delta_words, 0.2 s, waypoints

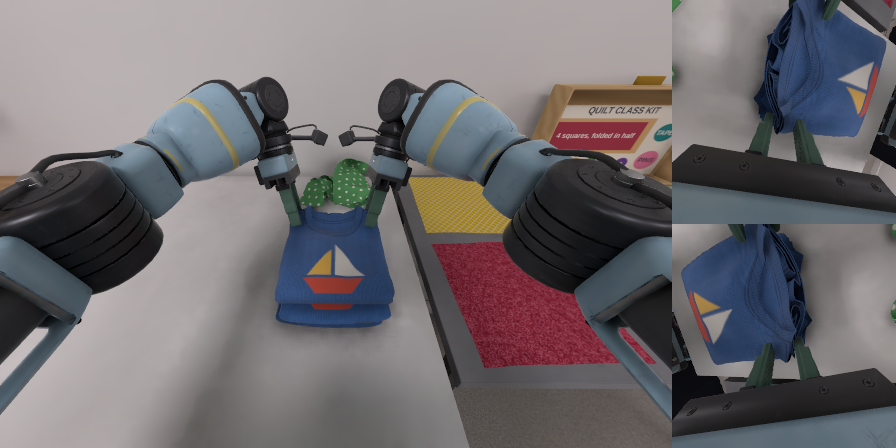R 68 317 399, -25 91 -33, 0 34 94, 29. L -78 316 400, 24 91 -33, 0 -34 -94, 28. Base. Head 0 40. Camera 1177, 0 64 77, 100 0 0

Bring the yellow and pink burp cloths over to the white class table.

R right 1 up 1 away 11 tipaway 4 tipleft 1 L away 10 tipaway 4 B500500500 E500500
